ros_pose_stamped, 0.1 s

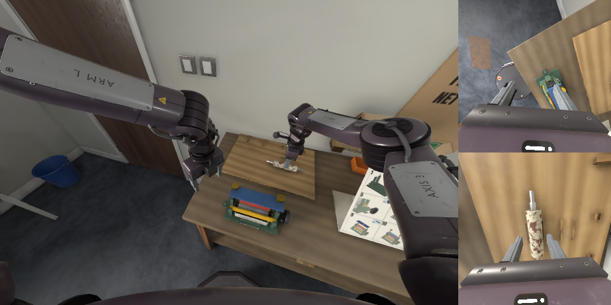R 633 -294 864, 0 0 -100, 93 -35 0, 50. L 424 70 1019, 1 0 -100, 64 -77 1, 80. Base. Camera 137 -1 1456, 69 0 -73, 0 -100 0
right_pose: {position: {x: 0.6330, y: -0.2940, z: 0.8638}, orientation: {x: 0.823, y: 0.568, z: 0.001, w: 0.000}}
right_gripper: {position: 0.0498}
left_pose: {position: {x: 0.4239, y: 0.0704, z: 1.0187}, orientation: {x: 0.941, y: 0.339, z: 0.003, w: 0.002}}
left_gripper: {position: 0.0796}
base: {forward: 0.0000, left: 0.0000, turn_left: 0.000}

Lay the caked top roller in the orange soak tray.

right_pose: {position: {x: 0.6336, y: -0.2941, z: 0.8433}, orientation: {x: 0.822, y: 0.569, z: 0.002, w: 0.001}}
left_pose: {position: {x: 0.4241, y: 0.0704, z: 1.0179}, orientation: {x: 0.941, y: 0.339, z: 0.003, w: 0.002}}
base: {forward: 0.0000, left: 0.0001, turn_left: 0.000}
